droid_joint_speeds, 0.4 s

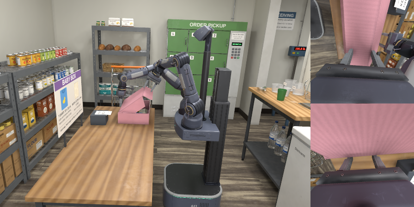R joints -13 56 10 55 -29 75 26, 620 -69 74, 5 0 -100, -2 100 0, 59. L joints -44 28 16 95 -46 68 -14, 403 -74 216, 47 1 -88, 88 3 47, 56. Torso joints 416. Base. Camera 308 1757 666, 2 -95 -30, -100 -3 4

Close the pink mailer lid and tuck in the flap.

[0.00, 0.00, 0.00, 0.00, 0.00, 0.00, 0.00, 0.46, 0.00, 0.02, -0.02, 0.02, -0.04, -0.04, 0.02, 0.49, 0.000, 0.000, 0.000, 0.000]
